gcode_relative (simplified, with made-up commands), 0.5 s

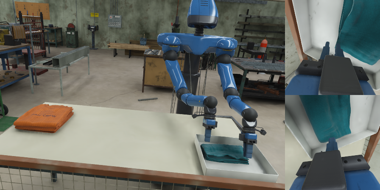R 706 15 79, 34 -1 -94, 94 0 34, 0. L 804 215 62, 39 0 -92, -92 1 -39, 22. Base. Camera 1818 -335 736, -94 -4 -35, -7 100 6

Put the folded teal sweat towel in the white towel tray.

T2 G91 G1 X1.5 Y1.3 Z8.5 A0.0 B-0.7 C0.0 S22.0
